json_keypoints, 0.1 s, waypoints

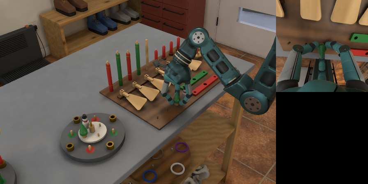R 356 176 32, 0 0 -100, -18 -98 0, 23, tips 0 -20 153, 17 10 153, -18 10 153. Base. Camera -298 685 690, 70 -38 -60, -51 -86 -5
{"arm": {"points": [355.5, 175.9, 151.9, 359.6, 197.2, 32.0, 352.0, 154.8, 31.9], "thumb": [0.0, -19.6, 153.0], "index": [16.8, 9.7, 153.4], "middle": [-17.7, 10.2, 153.1]}, "base": [0.0, 0.0, 0.000]}

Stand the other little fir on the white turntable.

{"arm": {"points": [355.3, 175.7, 156.3, 358.2, 189.8, 36.4, 353.3, 162.2, 36.3], "thumb": [0.0, -13.8, 149.9], "index": [8.9, 4.8, 148.8], "middle": [-10.6, 5.7, 148.6]}, "base": [0.6, 0.0, 0.000]}
